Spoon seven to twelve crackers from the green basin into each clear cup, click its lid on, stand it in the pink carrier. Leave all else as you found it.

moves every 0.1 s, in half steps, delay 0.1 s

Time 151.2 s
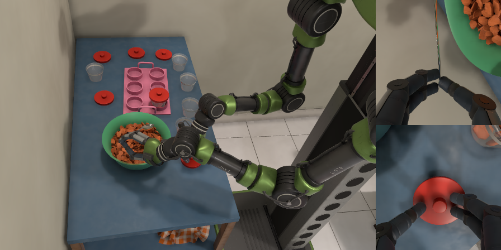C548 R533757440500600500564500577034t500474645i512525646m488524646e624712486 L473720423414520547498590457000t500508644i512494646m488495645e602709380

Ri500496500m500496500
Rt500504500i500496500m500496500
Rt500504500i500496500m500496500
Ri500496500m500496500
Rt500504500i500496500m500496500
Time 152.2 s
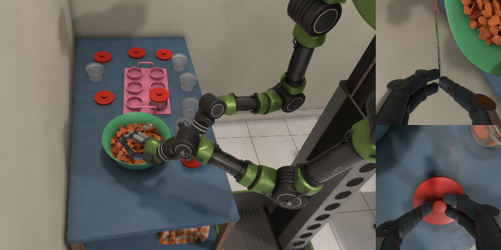C548 R534757440500600500564500577016t500483645i512515646m488518646e624712486 L473720423414520547498590457000t500508644i512494646m488495645e602709380

Rt500504499i500497499m500497499
Rt500515493i500488495m500487496
Rt500525487i500478491m500479492
Rt500527485i500476489m500478491
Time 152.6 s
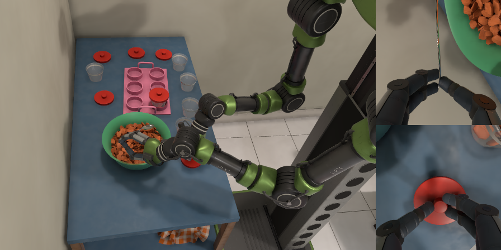C548 R533757440500600500564500577011t500486644i512514646m488516645e624712486 L473720423414520547498590457000t500508644i512495646m488495646e602709380

Rt500526485m500479491
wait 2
R502478499
R501454502
R497424511503498503500
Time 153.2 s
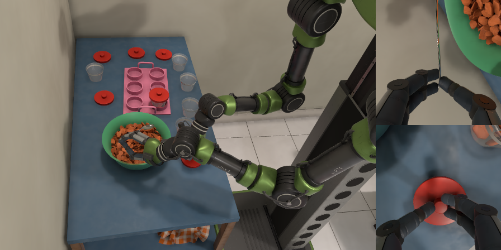C548 R534757441500600500564499577009t500487643i512513645m488515645e624712486 L473720423414520547498590457000t500508644i512495646m488495646e602709380

R494406526505496505500
R490404548510494506500
R484414566511496503500
R483442569508502500500
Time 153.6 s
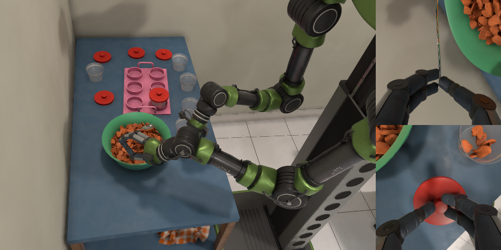C548 R533743444498600503563499578009t500487643i512513646m488515645e622713485 L473720423414520547498590457000t500508644i512495646m488495646e602709380

R485470560506506498500
R492490539
hold
hold
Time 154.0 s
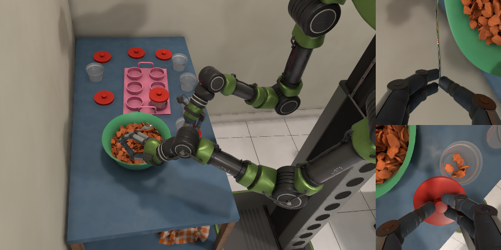C548 R529736455498600506564496577009t500487643i512513646m488515645e620713483 L473720423414520547498590457000t500508644i512495646m488495646e602709380

hold
hold
R499500513504500501500
R497502528509500502500
R493504545513500503500t500525487i500477489m500478490
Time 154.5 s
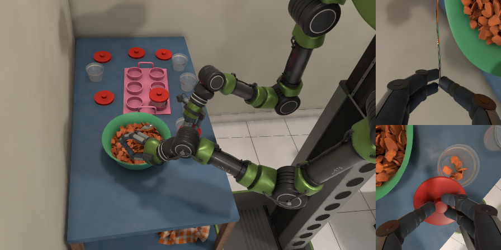C548 R529736456498600507564496577009t500487643i512513646m488515645e620713483 L473720423414520547498590457000t500508644i512495646m488495646e603709380

R490508556515500502500
R490512558513500503500
R491516552511500501500
R495520534
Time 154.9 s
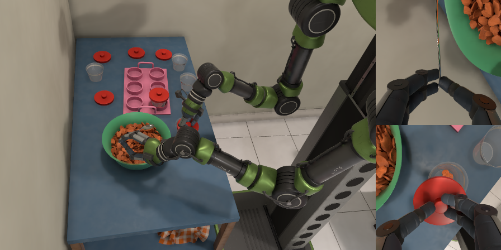C548 R527737464497599515564491576009t500487643i512513646m488515645e620713482 L473720423414520547498590457000t500508644i512495646m488495646e602709380

R498522517
R502518506
R501510504
R500504506
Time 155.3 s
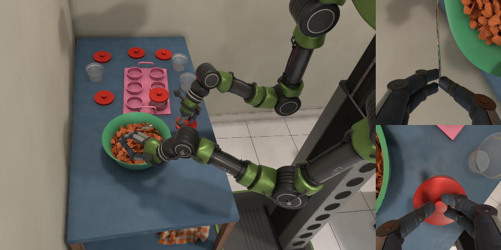C548 R527741469497598517564489576009t500487643i512513646m488515645e621713482 L473720423414520547498590457000t500508644i512495646m488495646e602709380

R499500511
R498498515
R498498517498500501500
R500500515494500500500
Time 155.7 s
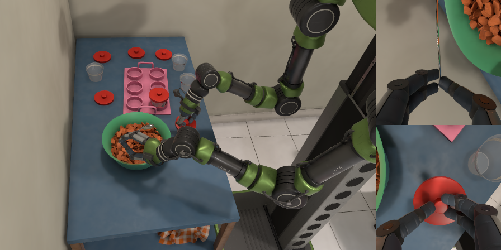C548 R526742471497598517564489576009t500487643i512513646m488515645e621713482 L473720423414520547498590457000t500508644i512495646m488495646e602709380

R501502510489500499500
R500504508483500496500
R500506506481500497500
R500510506481502497500
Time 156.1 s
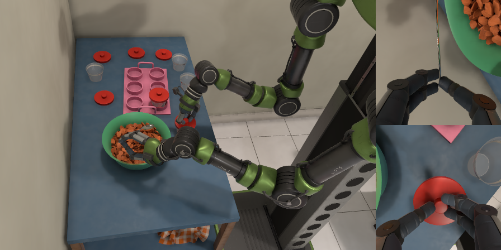C548 R526742473498599512564493576009t500487643i512513646m488515645e620713481 L473720423414520547498590457000t500508644i512495646m488495646e602709380

R501512504483502496500
R502516501487500497500
R502518501
R504524499
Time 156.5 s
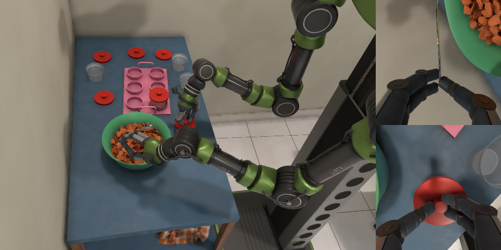C548 R525744473500600501565499576009t500487643i512513645m488515645e619713480 L473720423414520547498590457000t500508644i512495646m488495646e602709380

R504528499
R504534499t500526485i500478490m500480491
R504538499
hold
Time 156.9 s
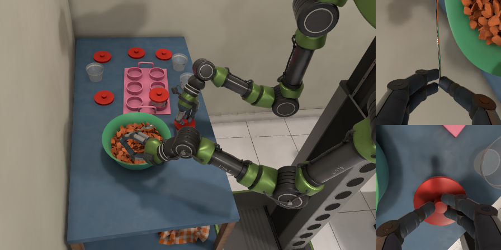C548 R525744473499600500564500577009t500487643i512513645m488515645e619713480 L473719423414520547498590457000t500508644i512495646m488495646e602709380

hold
hold
R504518499
R504500499
R502486499
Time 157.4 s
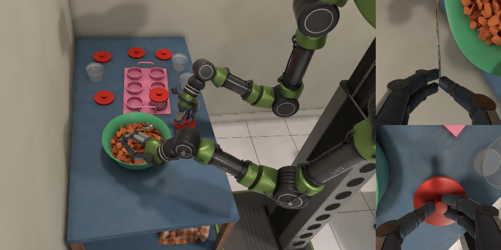C548 R525744473499600501564500577009t500487643i512513644m488515644e619713480 L473719423414520547498590457000t500508644i512495646m488495646e602709380

R502470499
R502444501
R497422505501504502500
R470412518500512500500
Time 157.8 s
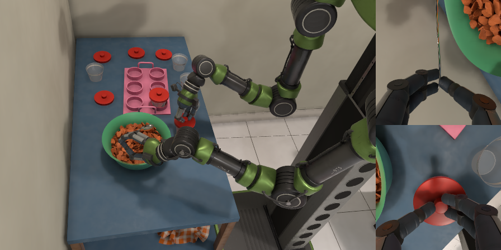C548 R525739474500600500564500577009t500488643i512513645m488515645e618713480 L473720423414520547498590457000t500508644i512495646m488495646e602709380

R437412535500522500500
R401420555500530500500
R379432567502536499500
R363446571501538502500
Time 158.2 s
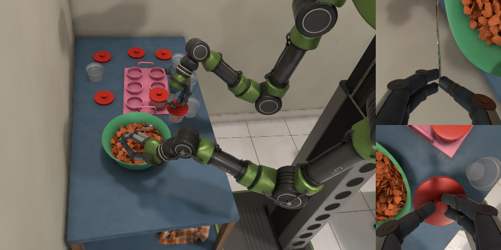C548 R514725480500600500573500568009t500488643i512513645m488515645e604713482 L473720423414520547498590457000t500508644i512495646m488495646e602709380

R356460573499538504500
R354484573497536505500
R359508578495534505500t500525487m500478491
R379532583499530502500
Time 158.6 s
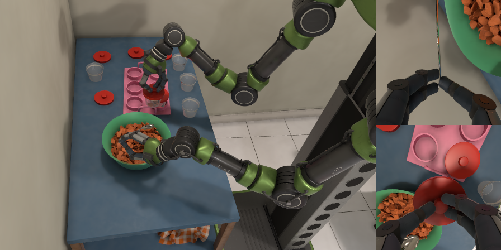C548 R489719492499600499586501550009t500488643i512513645m488515645e581708487 L473720423414520547498590457000t500508644i512495646m488495646e603709380

R404546585500528500500
R435546575504522499500
R459540558504516499500
R480524534504508499500
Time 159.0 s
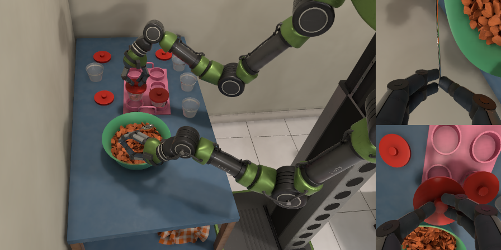C548 R473726505500600499593501537009t500487643i512513646m488515645e568702492 L473720423414520547498590457000t500508644i512495646m488495646e603709380

hold
R501502504
hold
hold
hold
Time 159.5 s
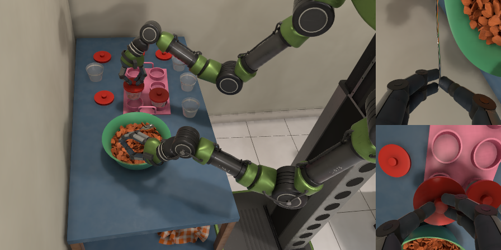C548 R471729508500600500594500534009t500487643i512513646m488515645e566701493 L473720423414520547498590457000t500508644i512495646m488495646e603709380

R504522501
R505544505
R505564505
R505566503
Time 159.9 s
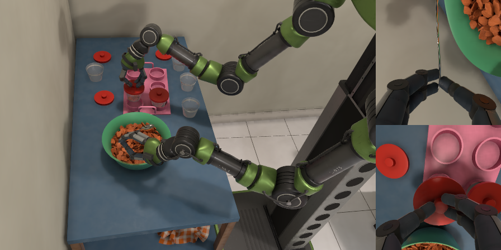C548 R471733509500600500594500534009t500487643i512513646m488515645e567701493 L473720423414520547498590457000t500508644i512495646m488495646e603709380

R502556501
R502542499
R502524499
R504512499
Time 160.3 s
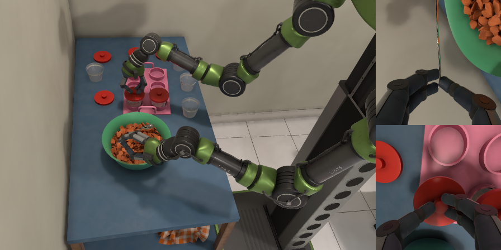C548 R471742509500600499594500534009t500487643i512513646m488515645e569703493 L473720423414520547498590457000t500508644i512495646m488495646e603709380

hold
hold
R502504501t500519491i500482492m500483493
R502500501t500507497i500494498m500494498
R502498501t500499500i500501500m500501500
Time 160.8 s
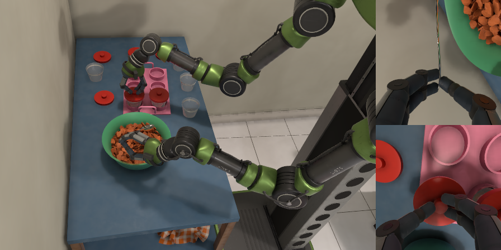C548 R471742509500600500594500534009t500487643i512513646m488515645e569703493 L473720423414520547498590457000t500508644i512495646m488495646e603709380

R502494501t500498500i500502500m500502500
R504474501t500497500i500503500m500503500
R507450504501498502500t500501500i500500499m500501500
R525432525505482511500t500495500i500506500m500505500
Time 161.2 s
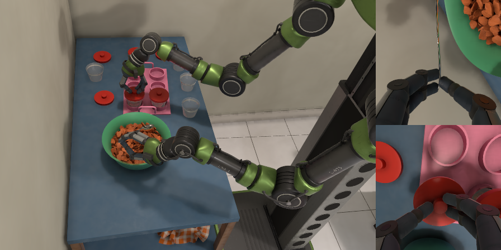C548 R471740510500600500594500534016t500484643i512516646m488518646e569703493 L473720423414520547498590457000t500508644i512495646m488495646e603709380

R547430554512462522500t500485501i500516500m500514500
R578452591520448530500t500474502i500525501m500522501
R597478617525444533500t500470502i500529501m500528501
R610500630529446534500t500470501i500529501m500529501
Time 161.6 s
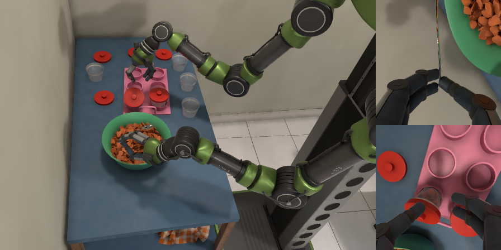C548 R481730523485599507582509557058t500462646i512537647m488537647e578706496 L473720423414520547498590457000t500508644i512495646m488495646e603709380

R613510634532452535500t500479500i500521500m500521500
R615514633536458536500
R617516633538466536500
R619518632541472537500
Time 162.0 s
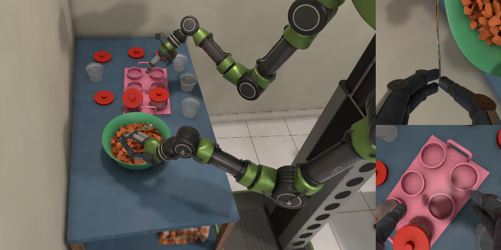C548 R497732543464592517564511576097t500442646i512557647m488557647e591710497 L473720423414520547498590457000t500508644i512495646m488495646e603709380

R619520630543476536500
R612520622541482537500
R605520609538488534500
R585518587532494527500
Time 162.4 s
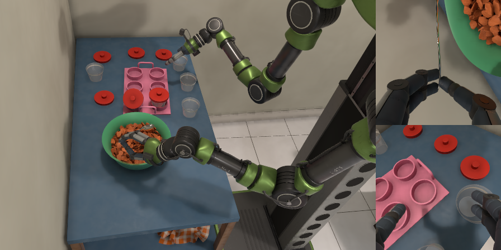C548 R515735566442576529551506586099t500441646i512557647m488557647e602712494 L473720423414520547498590457000t500508644i512495646m488495646e603709380

R564514564523498519500
R538506536515498511500
hold
R507500502502500501500
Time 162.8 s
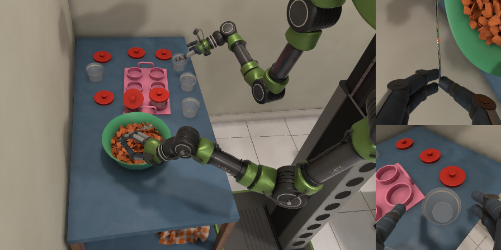C548 R525737577433565537549500587099t500441646i512557647m488557647e606712493 L473720423414520547498590457000t500508644i512495646m488495646e602709380

R502498499
hold
hold
hold
R496518501t500504500i500497500m500496500
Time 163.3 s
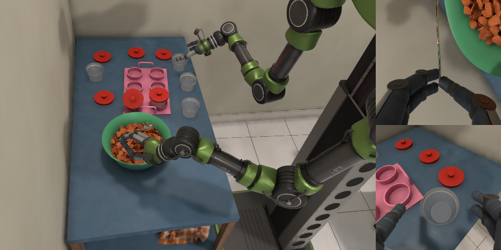C548 R525737577433564537549500587099t500441646i512557647m488557647e606712493 L473720423414520547498590457000t500508644i512495646m488495646e602709380

R489538505i500496500
R484560508t500501500i500499500m500499500
R480568511t500505500i500496500m500496500
R482566511t500501500i500499500m500499500
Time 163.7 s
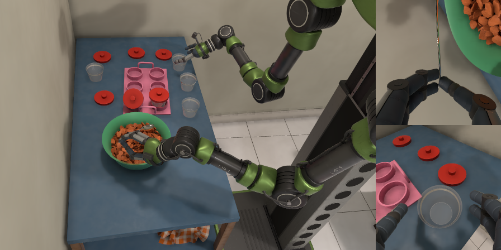C548 R523744578433564537549500587094t500444646i512555647m488555647e605712494 L473720423414520547498590457000t500508644i512495646m488495646e602709380

R486554508t500505500i500497500m500496500
R493534504t500499500i500499500m500499500
Rm500500499
Rt500499500m500501500
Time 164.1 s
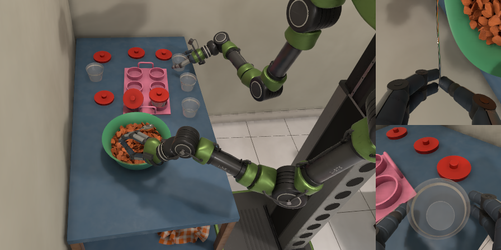C548 R521753580433564537549500587088t500447646i512553647m488552647e604712496 L473720423414520547498590457000t500508644i512495646m488495646e602709380

Rt500504500i500496500m500496500
Rm500494501
Rt500504500i500495500
Rt500504500i500495500m500495500
Rt500505500i500495500m500496500
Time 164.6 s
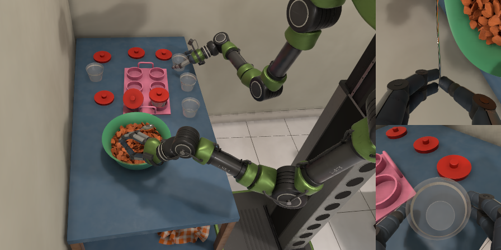C548 R521753580433564537549500587081t500450646i512549647m488547647e604712497 L473720423414520547498590457000t500508644i512495646m488495646e603709380

Ri500495500m500496500
Rt500505500i500495500m500495500
Rt500505500i500495500m500495500
Rt500505500i500495500m500495500
Rt500505500i500495500m500495500
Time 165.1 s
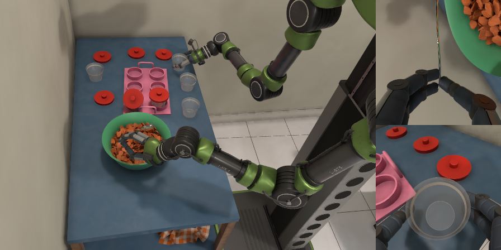C548 R521753580433564537549500587068t500457646i512542647m488541647e604712497 L473720423414520547498590457000t500508644i512495646m488495646e602709380

Rt500499500i500500499m500495500
Rt500501500i500499500m500500499
Rt500504500i500497500m500498500
Rt500509499i500494500m500496499 Lt500477487i500524485
Rt500511499i500493500m500493500
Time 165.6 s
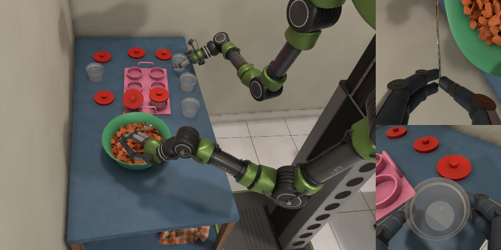C548 R521753580433564537549500587066t500457646i512541647m488540647e604712497 L473720423414520547498590457000t500508644i512495646m488495646e602709380

Ri500493499m500493499
Ri500491499m500492499
hold
hold
R501476498 L501484498
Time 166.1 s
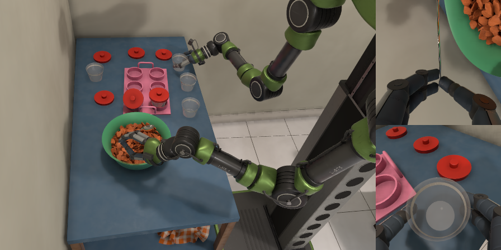C548 R521753580433564537549500587063t500460645i512540646m488539646e604712497 L473720423414520547498590457000t500509644i512495645m488495646e602709380

R501450496 L502472499
R499422482 L502472499
R494410460502500499500 L504482499
R480412425502496499500 L503494497
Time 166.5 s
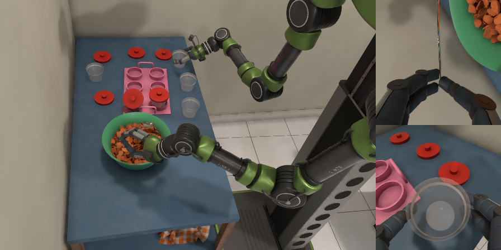C548 R520745578433564537549500587063t500460645i512540646m488539646e604712496 L473716423414520547498590457000t500509644i512495645m488495646e602709381

R467422391500492500500
R455438367501486502500
R450450356499482502500
R447460353499478502500
